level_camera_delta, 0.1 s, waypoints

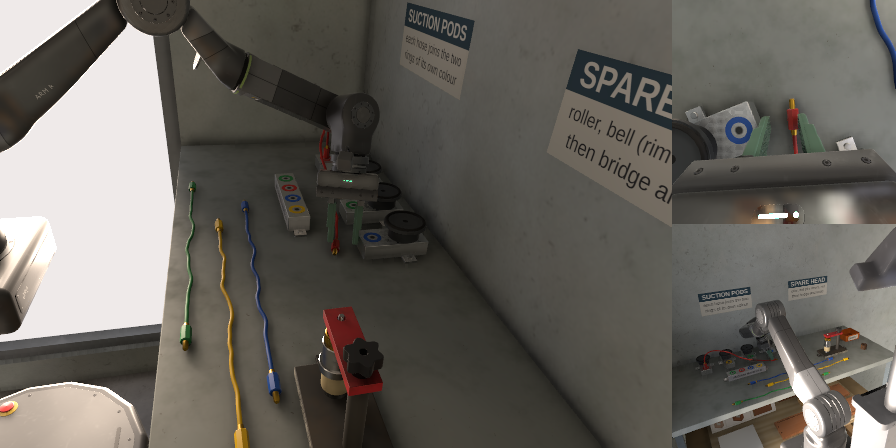R 41 456 744, -3 94 -35, -100 -1 5, 35. Base. Camera 483, 3 50 87, 100 -6 0

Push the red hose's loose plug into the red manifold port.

R486463501480495500500 B500500500
